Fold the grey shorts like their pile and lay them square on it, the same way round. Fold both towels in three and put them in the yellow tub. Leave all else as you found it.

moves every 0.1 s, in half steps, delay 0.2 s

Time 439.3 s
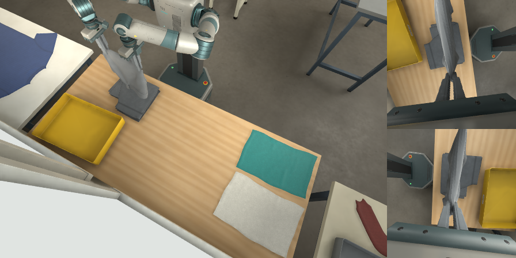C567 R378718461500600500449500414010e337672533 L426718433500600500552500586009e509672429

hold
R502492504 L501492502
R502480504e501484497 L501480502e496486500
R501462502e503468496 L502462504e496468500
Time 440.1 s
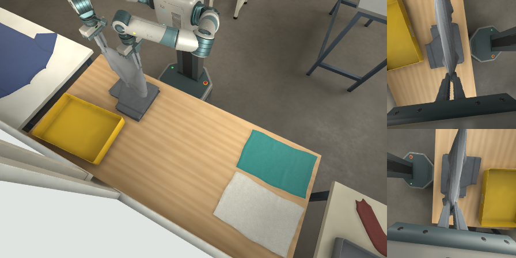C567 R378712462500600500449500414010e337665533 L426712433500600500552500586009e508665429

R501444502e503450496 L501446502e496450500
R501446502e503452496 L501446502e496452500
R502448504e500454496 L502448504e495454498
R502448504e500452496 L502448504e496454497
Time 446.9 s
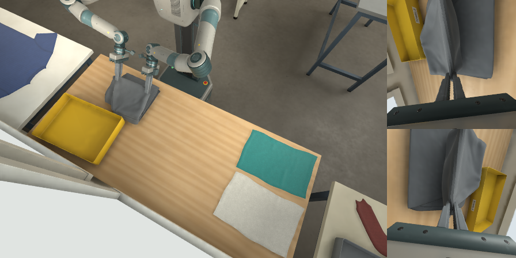C567 R377777458473579444466438429010e325699536 L428777434473579444535562571009e506695419

R527534549487500505500 L524532548488500507500
R524528548489500504500 L524528548487500505500
R524524548489500504500 L524526548489500506500
R522522545489500506500 L523524547489500504500
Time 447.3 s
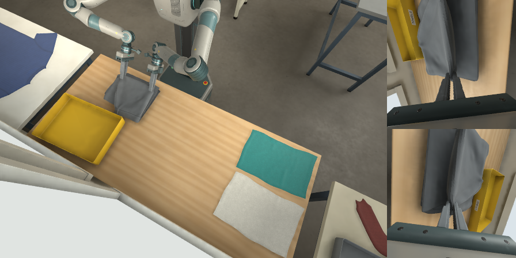C567 R381783466470573439468432434010e326709537 L432782442470573439532568566009e502705421

R515516533 L518516533
R510508518
hold
hold
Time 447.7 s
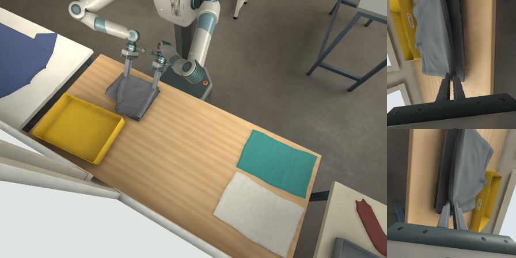C567 R384786472469569435470428437010e327716538 L435786448469569435531572562009e498712424

hold
hold
R507498512504500498500 L506500511504500498500
R510498522507500496500e499490498 L511500519508500498500
R514498529509500495500 L515500528510500497500
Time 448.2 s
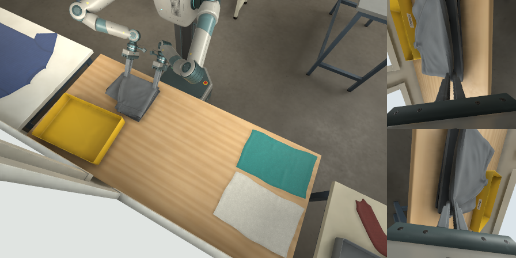C567 R385786473469570436470429437010e327716538 L435786448469570436531571563009e498712424

R514500529511500496500 L515500528511500496500
R511500521 L511500521
hold
hold
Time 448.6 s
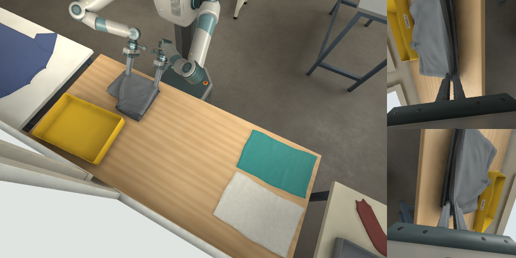C567 R386786476471574439468433433010e327715538 L437786452470574440532567567009e499713424

hold
R502498504500500500518 L501498502500500500519
hold
hold
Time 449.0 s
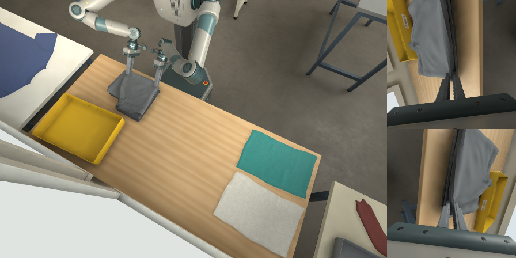C567 R387786477471574440468433433027e327715538 L437786452471574440532567567014e499713424

hold
hold
L503498501
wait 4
R502498499
hold
hold
hold
